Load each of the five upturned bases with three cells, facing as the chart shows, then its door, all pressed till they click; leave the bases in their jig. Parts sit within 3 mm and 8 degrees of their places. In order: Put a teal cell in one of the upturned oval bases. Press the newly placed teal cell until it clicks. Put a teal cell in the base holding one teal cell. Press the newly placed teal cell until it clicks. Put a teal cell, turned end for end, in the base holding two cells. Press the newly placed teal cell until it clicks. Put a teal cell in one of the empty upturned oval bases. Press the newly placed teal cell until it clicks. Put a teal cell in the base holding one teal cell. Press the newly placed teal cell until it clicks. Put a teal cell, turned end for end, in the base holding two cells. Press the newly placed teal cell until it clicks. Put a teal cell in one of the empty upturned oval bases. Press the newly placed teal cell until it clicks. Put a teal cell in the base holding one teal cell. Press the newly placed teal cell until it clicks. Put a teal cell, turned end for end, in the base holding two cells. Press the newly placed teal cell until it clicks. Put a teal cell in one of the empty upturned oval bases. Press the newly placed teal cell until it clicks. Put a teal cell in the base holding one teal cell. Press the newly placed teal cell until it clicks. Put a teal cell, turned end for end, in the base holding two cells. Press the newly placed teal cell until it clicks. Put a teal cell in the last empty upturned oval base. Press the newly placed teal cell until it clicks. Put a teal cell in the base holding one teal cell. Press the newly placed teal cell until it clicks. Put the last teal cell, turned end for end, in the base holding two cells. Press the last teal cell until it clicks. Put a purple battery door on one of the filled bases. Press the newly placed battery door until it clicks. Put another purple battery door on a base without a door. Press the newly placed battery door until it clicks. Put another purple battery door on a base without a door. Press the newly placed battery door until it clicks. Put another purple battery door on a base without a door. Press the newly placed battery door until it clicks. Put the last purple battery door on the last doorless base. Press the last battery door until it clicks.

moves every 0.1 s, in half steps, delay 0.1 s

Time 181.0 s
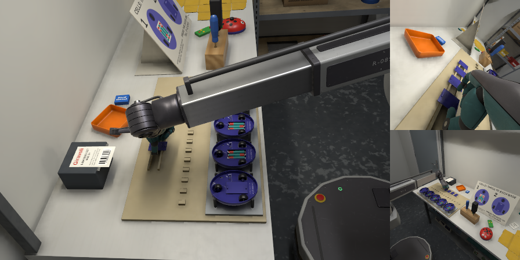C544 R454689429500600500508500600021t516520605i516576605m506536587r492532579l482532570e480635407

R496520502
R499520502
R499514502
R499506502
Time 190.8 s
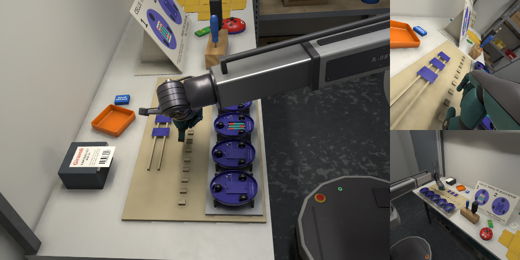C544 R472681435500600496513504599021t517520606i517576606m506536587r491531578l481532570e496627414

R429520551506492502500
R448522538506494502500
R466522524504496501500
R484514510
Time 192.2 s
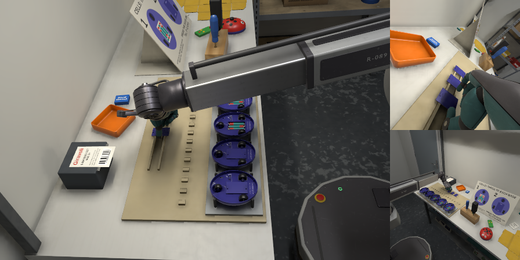C544 R456688445500600500507500600021t517520606i517576606m506536587r491531578l481532570e482635420

R495520503
R499520502
R500514500
R499506502
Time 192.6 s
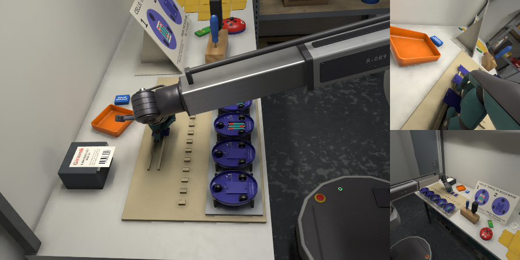C544 R455693445500600500507500600021t517520606i517576606m506536587r491531578l481532570e481638420

hold
R500500503t500501499i500498500
Rt501504498i501494499
Rt501504498
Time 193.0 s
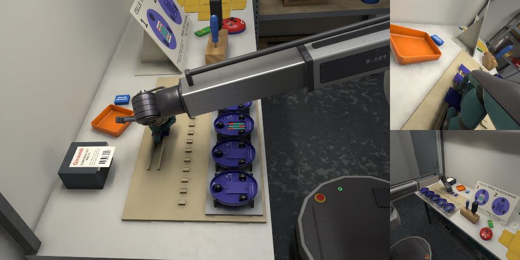C544 R455693445500600500507500600017t517522604i517572605m506536587r491531578l481532570e481638420

Rt501504499i501495500
Rt500504500i500495500
Rt500501500i500498499l501500500
Rt500504499i500496498m500499496r500499496l501499497
Rm500498496l502499496
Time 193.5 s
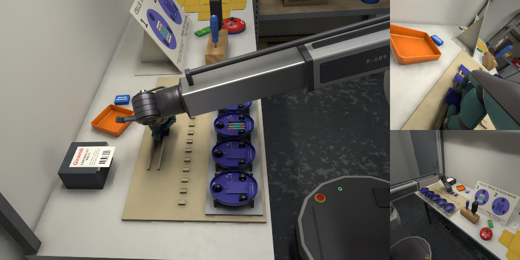C544 R455693445500600500507500600014t517524604i517570605m506536586r492531577l482532569e481638420

Rt500505498i501496498m500498496r500499496
Ri501496499m500498496r500499496l502499496
Rm500498496r500499496l501499496
Rt500504499m501499496r500499496l501499496
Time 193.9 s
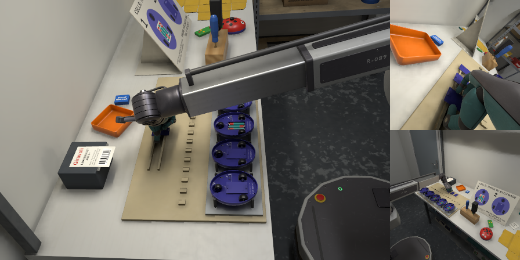C544 R455693445500600500507500600011t517525604i518569604m506533580r492530573l483531564e481638420

Ri500496499m501499496r500499496l501500497
R499502502500500500500m500499496r500499496l501500498
R499496502
R499488502m500500497r500500497l500501498
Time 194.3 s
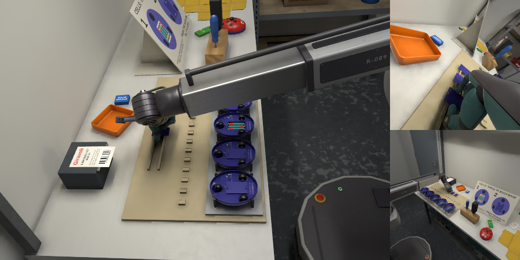C544 R455692445500600500507500600010t517525604i517569605m507532575r492528569l483530560e481638420

R499482502
R503478502
R519468502m500500499r500500497
R540462501
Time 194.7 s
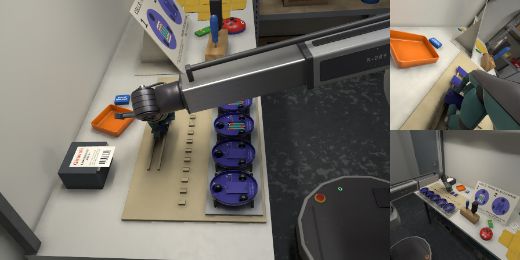C544 R456687445500600500507500600010t517525604i517569605m507532573r492529567l483531558e483633420

R567462499
R588468501
R600474502
R603478502
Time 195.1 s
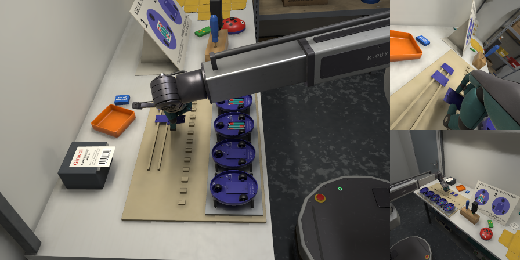C544 R477679445499600500507500600010t517526604i517569605m507532573r492529566l483531558e502627420

R602484499
R605488498
R604490500
R603494502
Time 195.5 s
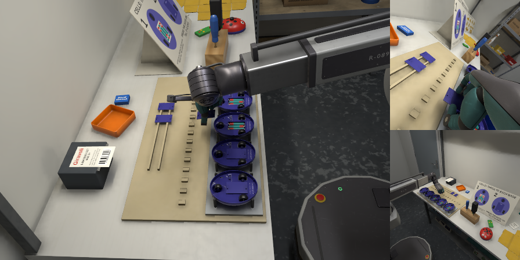C544 R498677444499600500507500600010t517526604i517569605m507532573r492529566l483531558e525624420

R596500501
R584506500
R561512500
R537516501
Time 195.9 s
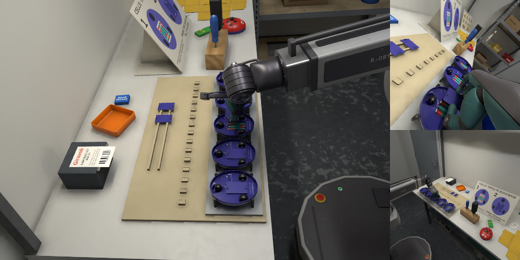C544 R516678444499600500507500600010t517526604i517569605m507532573r492529566l483531558e543624420

R517510501
hold
R499500502
hold
hold
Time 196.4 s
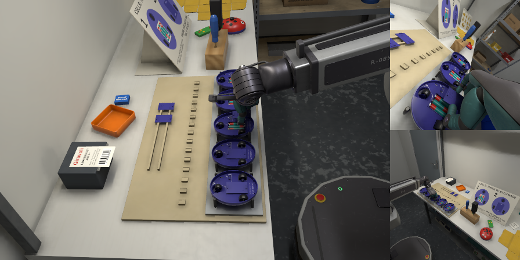C544 R519679444500600500507500600010t517526604i517569605m507532573r492529566l483531558e545625420

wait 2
R488510493497502500500
R477518484493504499500
R477522484493502499500
R485524491494500501500
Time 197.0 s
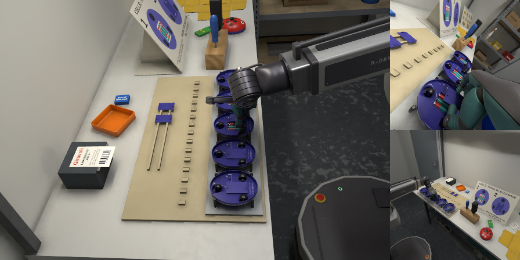C544 R516682441500600497509503600010t517526604i517569605m507532573r492529566l483531558e541627419

R494522495
R497516500
R499508502
Rt500502499
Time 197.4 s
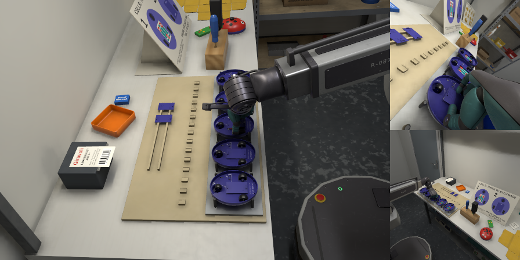C544 R514686440499600495509505599010t517525604i517569605m507532573r492529566l483531558e540630419

Rt500501500i500499500r500500499
Rt500499500i500501500r500500501
Rr499500500
Rt500498500i500502500r500500499
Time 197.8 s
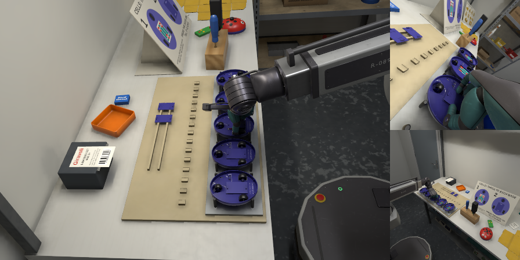C544 R514686440499600495509505599011t517525604i517570605m507532573r492529566l483531558e540630419

Rr500500499
Rt499496501i499503500
Rt499493502i499506500m500501504r500500503l500500502
Rm500502508r500500505l500500508
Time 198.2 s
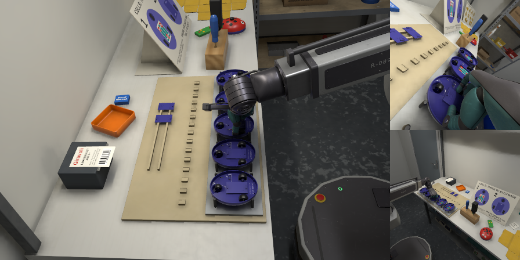C544 R514686440499600495509505599015t517522605i517572605m507532573r492529566l483531558e540630419

Rt499495501m500503509r500500505l499500506
Rt499499500m499503508l500500506
Rt500501499m499502506r499501503l500500505
R499498502r499501503
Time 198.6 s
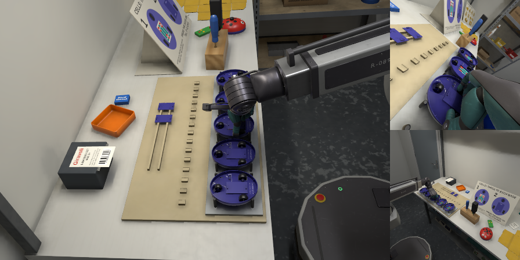C544 R514686440499600495509505599024t516517606i516577605m506535584r492529572l482531565e540630419

Rr499501503l500501502
R499496502500502500500r500501502l500501502
R499490502498504499500r500501502
R497486500496506499500t500502499i500498500r500501502l501501502
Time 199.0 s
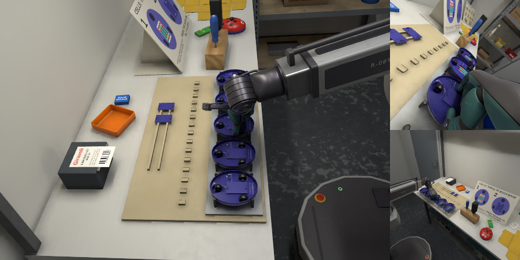C544 R515685440499600495510505599023t516519606i516577605m506536586r492530576l482531569e540629419

R497490495494508501500t501504498i501495500
R499494489494510501500t501504498
R498498486492510501500t501505499i501495500
R498502486492512501500t500505500i500495500
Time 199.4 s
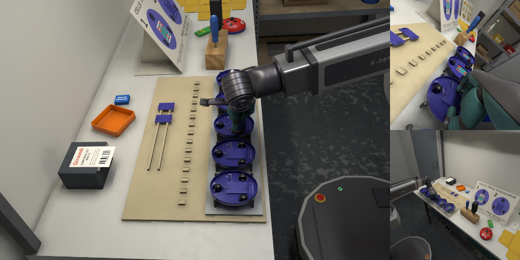C544 R514683437498599490517510598016t517523604i517572605m506536586r491531578l482532570e538626419

R497506490492512501500t500501500i500499500r500500499
R499510494492512501500t500503499i500497499m500499498r500499497l500500498
R498516499t500500499i500498500m500500501r500500499l500500501
R499520502t500499500i500499500
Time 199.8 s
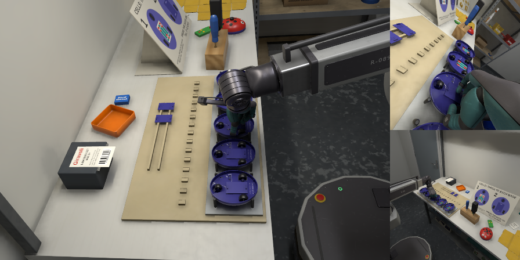C544 R514684435496599485525515596011t517527604i518569605m506535585r492531577l482532569e537627420

R499516502t500501500i500497500m500500499r500500499l501500500
Rt500503499i500497500m500498496r500499496l502499496
R497498498t500503499
R497486498t500502500m500499497
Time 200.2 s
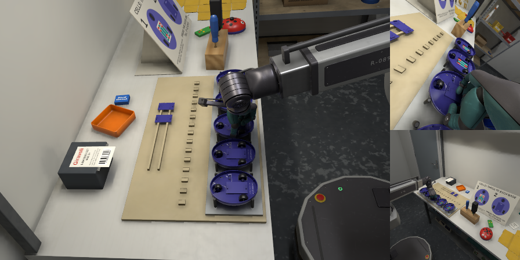C544 R514686436496599486525515596006t517528603i518565602m506534583r492530576l483531567e537628420

R499478502i500501501m500500499r500500499l501500500
R500478503t500498501i499503502m500501502r500501502l500501502
R499488502t500496501i499505502m500501503r500501503
Rm500501503l500501502
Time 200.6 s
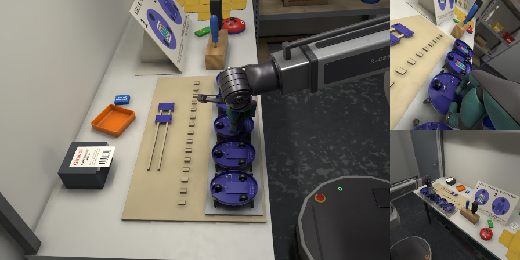C544 R514682435496599485525515596007t517529603i518566604m506534583r492531576l483531567e537624420

R499500502m500501503l500501502
Rm500501502l499501502
R496498502t500499500i500502500m500501502l499501502
R484492508500498500500t499495501i499505500m500501501l500500502
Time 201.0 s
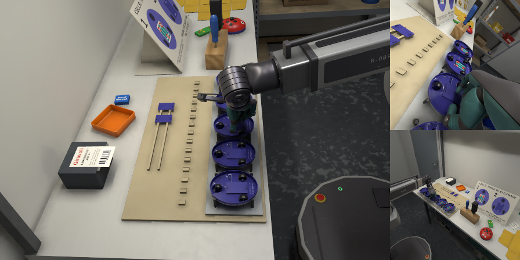C544 R514681435496599485525515596012t517526604i517570605m506536586r492531578l482532569e537624420

R468486515503496500500t499494502i499506500
R445486525506494499500t499495501
R423492534506492499500
R412498538506492499500
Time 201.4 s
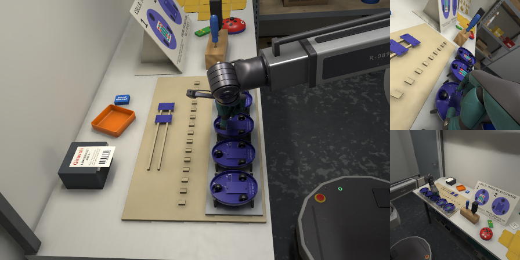C544 R503679441498599488520512597021t516520605i516576605m506536587r492531578l482532570e527623422

R407502541508494499500
R405504540507494501500
R407508541507492501500
R407512541507492501500
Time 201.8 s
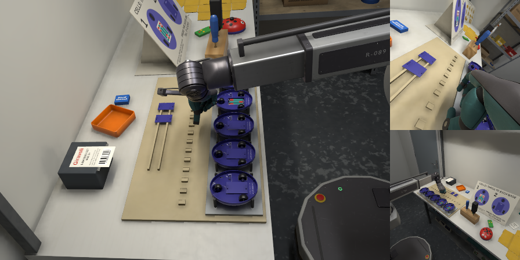C544 R483679450500600493515507599021t516520605i516576605m506536587r492531578l482532570e507625427

R408516540507492501500
R418518537506492502500
R430518531506494502500
R449520523506496502500
